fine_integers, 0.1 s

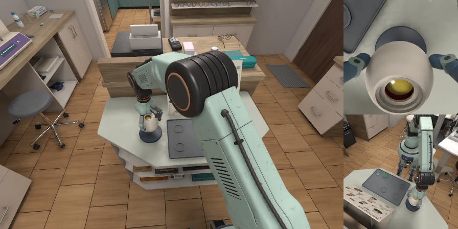R 543 206 113, 0 -1 -100, 0 100 -1, 88, tips 0 -54 146, 44 25 147, -45 26 147. Base. Camera 49 194 718, 64 -14 -76, -21 -98 0
54286,20619,11301,67,-31385,116,8839,0,-5420,14649,4391,2530,14654,-4495,2553,14678,0,0,0

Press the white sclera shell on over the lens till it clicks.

54289,20617,10944,66,-31392,112,7353,0,-4359,14574,2949,1676,14456,-3058,1778,14485,1,0,0
